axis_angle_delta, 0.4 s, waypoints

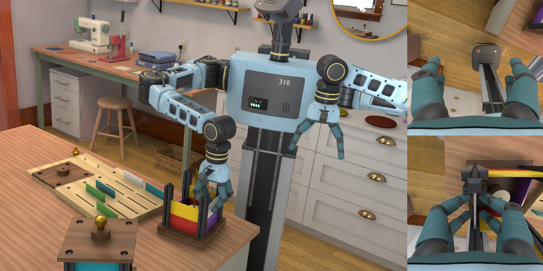R 495 -80 106, 0 0 -100, -16 -99 0, 13, tips 19 -15 131, 19 15 131, -19 15 131, -19 -15 131. L 370 170 277, 0 0 -100, 0 -100 0, 112, tips 19 66 131, 19 -66 131, -19 -66 131, -19 66 131. Base. Camera 1513 147 712, -90 -24 -36, -28 96 8

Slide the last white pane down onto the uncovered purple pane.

right position: -0.8 -1.3 11.2; rotation: 0.02 -0.01 -1.00 13.1; gripper: 1.3; thumb: 0.0 -0.1 0.0; index: 0.0 0.0 0.0; middle: 0.0 0.0 0.0; ring: 0.0 0.0 0.0
left position: 0.0 0.0 0.0; rotation: 0.47 -0.88 -0.01 0.1
base: 0.0 0.0 0.0
